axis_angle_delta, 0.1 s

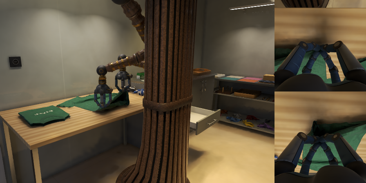R 429 -80 941, 0 0 -100, 71 71 0, 5, tips 0 -13 173, 10 -3 172, -1 12 172, -13 1 172. L 376 176 866, 0 0 -100, -70 71 0, 7, tips 0 13 173, 12 0 172, 0 -14 173, -13 0 172. Base. Camera -834 1048 1319, 68 -70 -22, -72 -69 0

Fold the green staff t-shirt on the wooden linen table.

right position: 0.6 0.0 1.4; rotation: -0.49 0.86 -0.14 0.2; gripper: 0.0; thumb: 0.0 1.8 -1.3; index: -2.8 0.3 -2.2; middle: 0.1 -2.9 -2.2; ring: 2.9 -0.1 -2.1
left position: 0.1 0.1 0.6; gripper: 0.0; thumb: 0.0 -1.9 -1.3; index: -2.9 -0.1 -2.4; middle: 0.0 3.1 -2.4; ring: 2.9 0.0 -2.3
